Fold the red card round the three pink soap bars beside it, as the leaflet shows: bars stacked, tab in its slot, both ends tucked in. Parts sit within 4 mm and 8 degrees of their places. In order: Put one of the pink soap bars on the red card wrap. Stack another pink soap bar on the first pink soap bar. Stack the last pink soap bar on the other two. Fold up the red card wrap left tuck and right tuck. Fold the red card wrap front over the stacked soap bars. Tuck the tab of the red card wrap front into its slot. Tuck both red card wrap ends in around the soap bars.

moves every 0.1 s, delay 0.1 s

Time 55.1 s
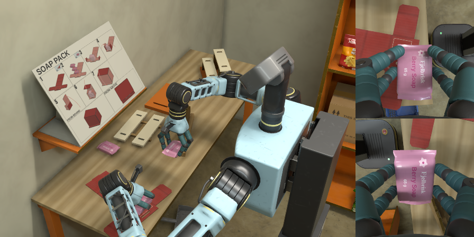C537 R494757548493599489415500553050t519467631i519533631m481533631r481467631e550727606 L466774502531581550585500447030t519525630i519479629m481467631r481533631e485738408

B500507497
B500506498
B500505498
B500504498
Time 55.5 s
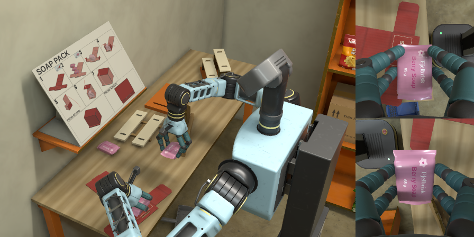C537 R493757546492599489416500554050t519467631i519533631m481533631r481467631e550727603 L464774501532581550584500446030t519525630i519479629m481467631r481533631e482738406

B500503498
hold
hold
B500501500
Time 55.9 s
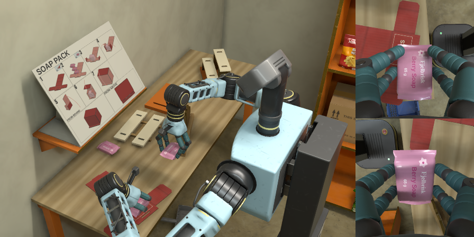C537 R493757545492599489416500554050t519467631i519533631m481533631r481467631e550727602 L464774500532581550584500446030t519525630i519479629m481467631r481533631e481738405

B500503499
B501504498
B501505498
B500506498
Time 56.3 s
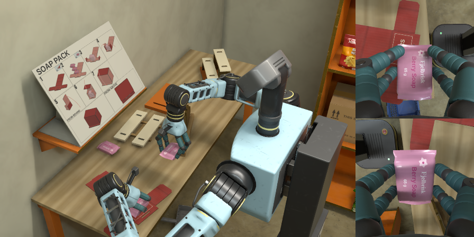C537 R492757545492599489416500555050t519467631i519533631m481533631r481467631e549727601 L463774500532581549584500445030t519525630i519479629m481467631r481533631e480738405

B500508497
B500509496
B501510496
B501511496
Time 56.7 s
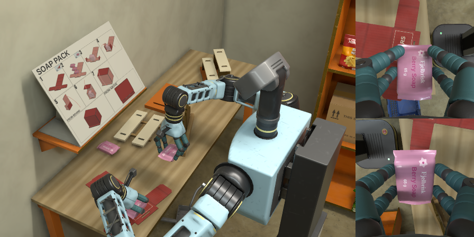C537 R491757543492599489417500555050t519467631i519533631m481533631r481467631e548727599 L461774498533581549583500445030t519525630i519479629m481467631r481533631e477738403

B501512495
B500513494
B500513494
B501514494
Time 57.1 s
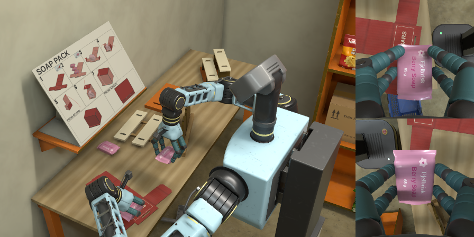C537 R488757540492599489418500557050t519467631i519533631m481533631r481467631e547727595 L458774495533581549582500443030t519525630i519479629m481467631r481533631e473738400

B501515494
B501516494
B501516493
B501517493
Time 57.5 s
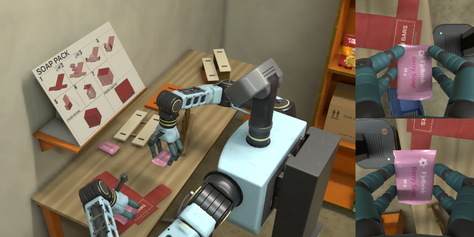C537 R486757536492599489419500558050t519467631i519533631m481533631r481467631e545727590 L455774493534581548581500442030t519525630i519479629m481467631r481533631e468738397

B501517493
B501517493
B501517493
B501518493
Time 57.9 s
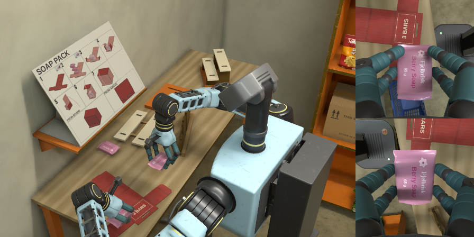C537 R482757532492599489420500560050t519467631i519533631m481533631r481467631e543727585 L450774489535581547580500440030t519525630i519479629m481467631r481533631e462738393

B501518492
B501517492
B501516493
B500516494
